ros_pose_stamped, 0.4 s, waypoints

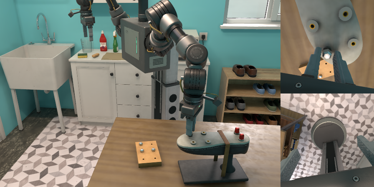R 382 -64 398, 0 0 -100, 0 -100 0, 110. L 240 772 190, 0 0 -100, 82 57 0, 24. Camera 766 1437 726, -39 -82 -42, -90 44 -1
right_pose: {position: {x: 0.3821, y: -0.0637, z: 0.3983}, orientation: {x: 1.000, y: 0.000, z: -0.001, w: 0.000}}
right_gripper: {position: 0.1100}
left_pose: {position: {x: 0.2398, y: 0.7724, z: 0.1898}, orientation: {x: 0.465, y: 0.885, z: 0.000, w: 0.002}}
left_gripper: {position: 0.0237}

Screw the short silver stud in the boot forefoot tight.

right_pose: {position: {x: 0.3817, y: -0.0639, z: 0.3984}, orientation: {x: 1.000, y: -0.001, z: 0.000, w: 0.000}}
left_pose: {position: {x: 0.2397, y: 0.7721, z: 0.1879}, orientation: {x: 0.052, y: 0.999, z: 0.001, w: 0.002}}
